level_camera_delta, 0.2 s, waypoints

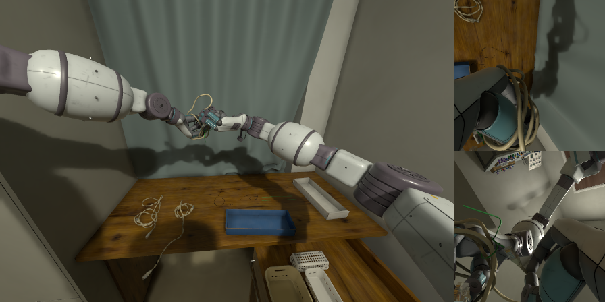R -94 79 609, -81 -52 27, -37 10 -92, 0, tips 24 46 134, 28 64 136, 9 56 79. L -96 149 704, 77 -9 63, 9 -97 -24, 0, tips 14 -50 153, 30 -58 153, 6 -64 155. Base. Head 0 23. Camera 769, 0 39 92, 100 0 0

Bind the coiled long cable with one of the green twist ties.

R502505503504499504500t502509495i502491494m500500500 L500500500501501501501t508490498i500501500m501505498 B500500500
